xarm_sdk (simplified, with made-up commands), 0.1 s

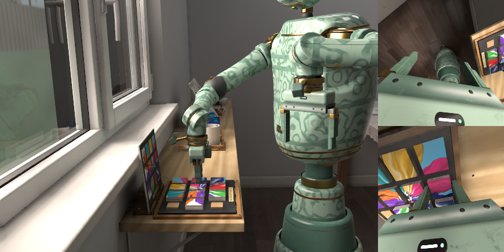R 457 48 32, 0 0 -100, -26 -97 0, 53. L 259 437 239, 0 0 -100, 57 -82 0, 110. Base. Camera 696 1330 480, -16 -97 -20, -98 17 -4
right.set_servo_cartesian([457.3, 47.6, 32.3, -179.8, 0.2, -14.9])
right.set_gripper_position(412)
left.set_servo_cartesian([258.8, 436.6, 239.4, 179.9, 0.3, 34.9])
left.set_gripper_position(850)
base.move(0.0, 0.0, 0.0)

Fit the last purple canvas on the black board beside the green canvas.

right.set_servo_cartesian([457.6, 47.8, 34.9, -179.8, 0.2, -14.9])
right.set_gripper_position(497)
left.set_servo_cartesian([258.7, 436.6, 239.5, 179.9, 0.2, 34.9])
base.move(0.0, 0.1, 0.0)
